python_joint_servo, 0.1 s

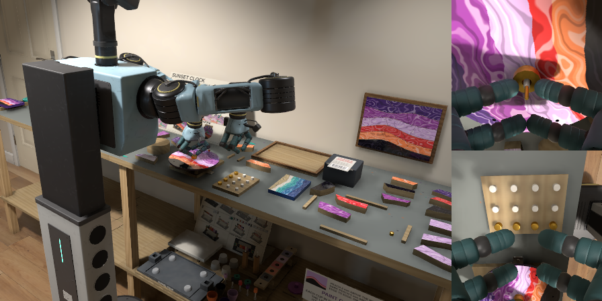R joints 111 64 -118 124 -88 77 57, 395 -238 126, 0 0 -100, -100 0 0, 19, tips 19 -18 110, 19 17 109, -19 17 109, -19 -17 109. L joints 91 6 -111 90 -94 77 -124, 427 -11 47, 8 15 -99, -87 49 0, 12, tips 19 14 109, 19 -14 109, -19 -8 106, -19 8 106. Torso joints 726. Base. Camera -676 -919 649, 77 52 -38, 57 -82 4
right.servo_j([1.934, 1.120, -2.061, 2.162, -1.531, 1.347, 1.002])
right.gripper.move(0.019)
right.move_thumb(0.019, -0.018, 0.110)
right.move_index(0.019, 0.017, 0.109)
right.move_middle(-0.019, 0.017, 0.109)
right.move_ring(-0.019, -0.017, 0.109)
left.servo_j([1.592, 0.101, -1.931, 1.565, -1.649, 1.349, -2.171])
left.gripper.move(0.012)
left.move_thumb(0.019, 0.014, 0.109)
left.move_index(0.019, -0.014, 0.109)
left.move_middle(-0.019, -0.008, 0.106)
left.move_ring(-0.019, 0.008, 0.106)
torso.move(0.726)
base.move(0.000, 0.000, 0.000)

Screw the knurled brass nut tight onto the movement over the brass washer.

right.servo_j([1.935, 1.120, -2.061, 2.163, -1.531, 1.348, 1.002])
right.move_index(0.019, 0.018, 0.109)
left.servo_j([1.611, 0.119, -1.951, 1.614, -1.713, 1.272, -2.655])
left.gripper.move(0.000)
left.move_thumb(0.019, 0.009, 0.107)
left.move_index(0.019, -0.007, 0.104)
